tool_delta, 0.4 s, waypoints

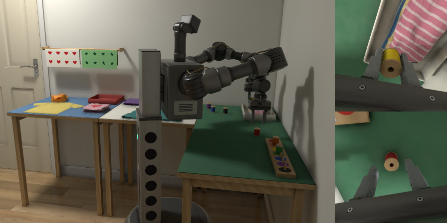R 508 488 1682, -1 100 0, -100 -1 4, 50. L 574 459 2069, 0 100 0, 100 0 0, 31. Base. Camera 1332, 0 25 97, 100 -1 0

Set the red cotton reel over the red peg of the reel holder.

R488502512501500501500 L499500500501500500492 B500500500
